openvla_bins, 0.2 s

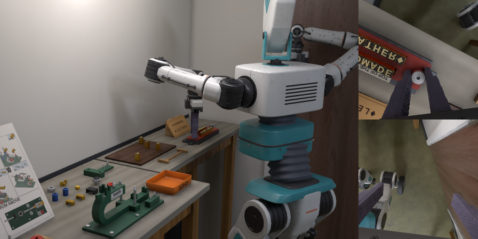R 519 -144 2253, -2 97 24, 82 -12 56, 128. L 67 68 2190, -2 97 25, 13 25 -96, 24. Base. Camera 632, 2 -97 -24

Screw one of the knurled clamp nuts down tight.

128 128 128 128 128 128 255 127 128 128 126 214 151 1 128 128 128
